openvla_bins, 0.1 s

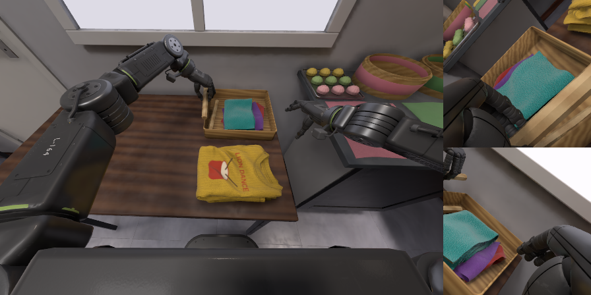R 232 -82 478, -20 30 93, -17 -95 27, 81, tips 12 -10 103, 18 88 105, 3 89 106, -11 90 102, -24 88 86. L -64 -202 609, 4 55 83, -100 -1 6, 15, tips 12 -23 105, 18 -51 106, 3 -51 105, -11 -50 102, -23 -46 92. Base. Head 0 54. Camera 1246, 0 -59 -81

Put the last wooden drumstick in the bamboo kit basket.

128 128 128 128 128 128 255 128 128 128 128 128 128 128 128 128 128 128 128 128 128 128 135 130 130 131 130 132 2 128 128 128 128 128 128 128 128 128 128 128 128 128 128 128 128 128 128 128 128
